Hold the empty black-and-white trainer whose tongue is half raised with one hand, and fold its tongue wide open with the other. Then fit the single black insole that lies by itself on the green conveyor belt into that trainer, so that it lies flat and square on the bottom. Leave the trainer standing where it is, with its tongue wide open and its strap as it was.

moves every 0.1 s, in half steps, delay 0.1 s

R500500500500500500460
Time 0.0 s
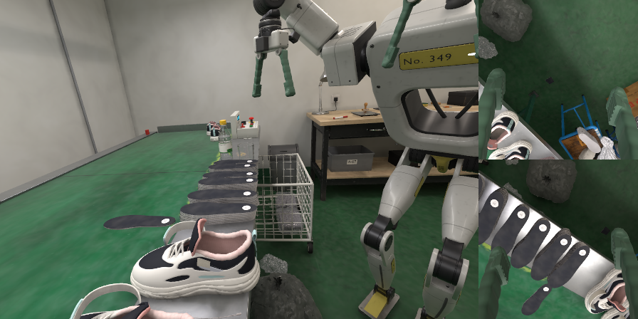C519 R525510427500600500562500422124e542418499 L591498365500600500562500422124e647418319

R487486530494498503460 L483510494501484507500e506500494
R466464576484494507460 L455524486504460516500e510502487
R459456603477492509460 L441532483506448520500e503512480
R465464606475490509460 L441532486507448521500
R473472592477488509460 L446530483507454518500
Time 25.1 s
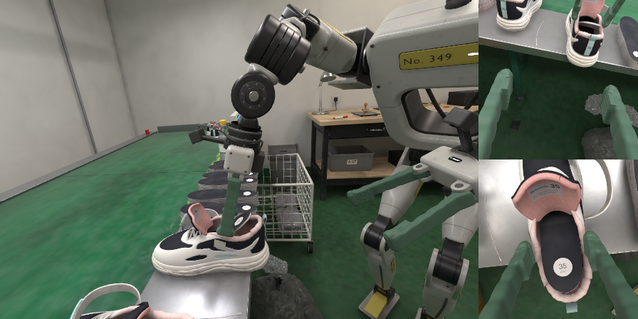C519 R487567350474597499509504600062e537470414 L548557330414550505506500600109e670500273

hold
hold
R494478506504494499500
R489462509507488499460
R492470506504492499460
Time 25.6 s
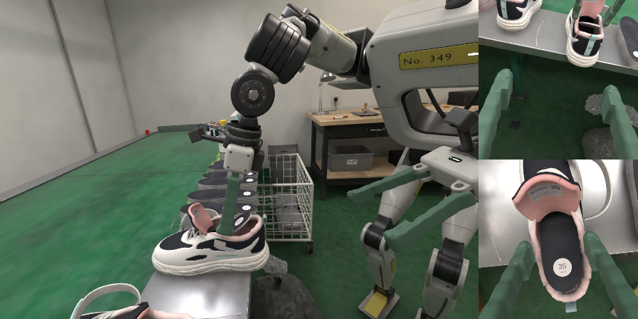C519 R487566351475597500507502600062e538469414 L548557330414550505506500600109e670500273

R499490501501498499460
R500500500501500499460
R500502500500500500460
hold
hold
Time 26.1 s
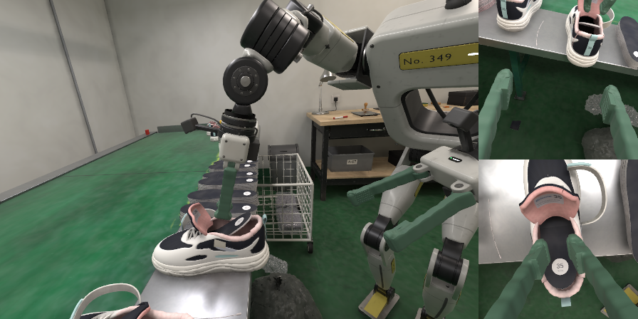C519 R486562351475597501503500600022e539468414 L547557330414550505506500600109e670500273

hold
hold
hold
R500504500
R500522500
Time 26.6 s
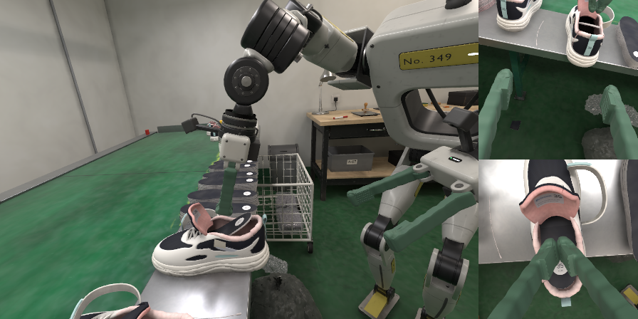C519 R486562351475597500503500600000e539468414 L547557330414550505506500600109e670500273

R500542500
R500552500e494542494
R503550500e494542494
R506544500e494530497
R508538500e496522499
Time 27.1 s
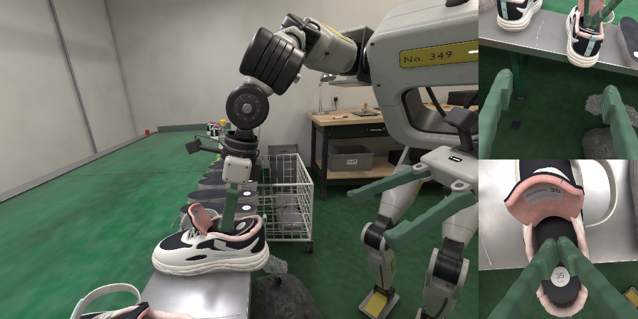C519 R486574352476597501503500600000e538476413 L547557330414550505506500600109e670499274

R506530500e497516497
R501526499500500500500e501516496
R503530500e500524497
R501526499
R500516500
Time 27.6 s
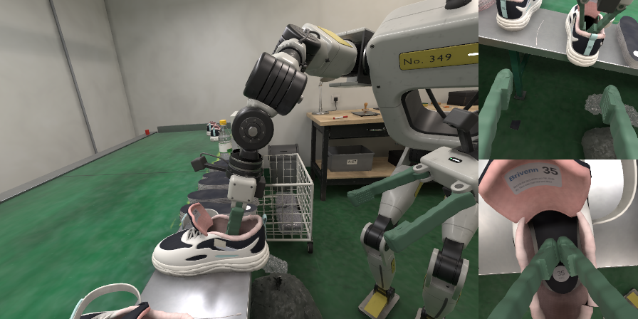C519 R487582351476597501503500600000e538482412 L548557330414550505506500600109e670500273

hold
R500502500
hold
R500496500
R507470499
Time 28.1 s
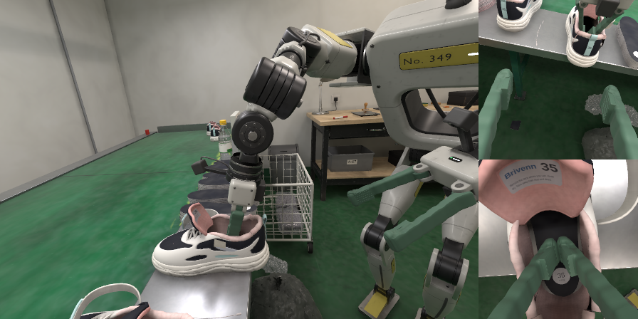C519 R487583351476597501503500600000e538483412 L548557330414550505506500600109e670500273

R514442500
R517428500
R518430501500500500508
R524434499501500501500
R527438499501500504528
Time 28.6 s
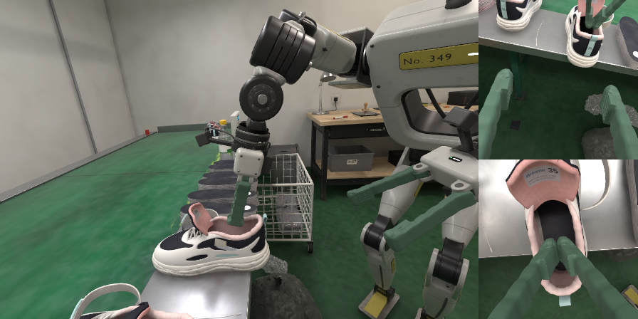C519 R492567351475597500503500600001e536472415 L548557330414550505506500600109e670500273

R541442498501500510500
R555448498501500516540e513442507
R565454497501500521533e528436494
R565462497501500524500e538442484
R541478498501500516500e528466486
